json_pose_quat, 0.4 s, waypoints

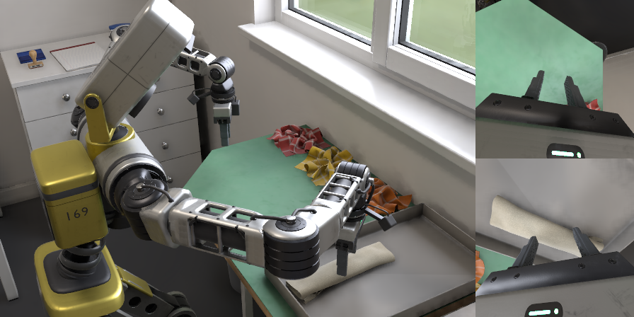R 441 -311 58, 0 0 -100, -77 -64 0, 69. L 409 243 111, 0 0 -100, 51 86 0, 41. Base. Camera -151 -1078 875, 35 79 -50, 90 -44 -5
{"right": {"position": [0.441, -0.311, 0.058], "rotation": [0.002, -0.906, 0.424, 0.000], "gripper": 0.069}, "left": {"position": [0.409, 0.243, 0.111], "rotation": [0.000, 0.262, 0.965, 0.000], "gripper": 0.041}, "base": [0.000, 0.000, 0.000]}

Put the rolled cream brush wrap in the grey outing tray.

{"right": {"position": [0.442, -0.310, 0.051], "rotation": [0.002, -0.830, 0.558, -0.001], "gripper": 0.090}}
